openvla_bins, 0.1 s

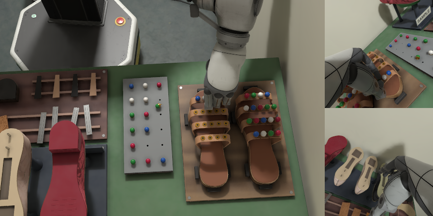R -398 -48 604, 1 37 93, -9 93 -36, 104, tips 9 -10 133, 25 112 135, 7 113 135, -11 113 131. L 111 -25 852, 0 43 90, 21 -88 42, 0, tips 18 -40 123, 19 -62 124, 7 -47 74, -11 -44 66. Base. Camera 839, -2 -37 -93

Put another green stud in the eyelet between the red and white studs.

128 128 128 128 128 128 255 128 128 128 128 128 128 128 128 128 128 128 128 128 128 128 128 128 128 1 128 129 128 128 127 128 128 128 129 128 128 128 128 128 128
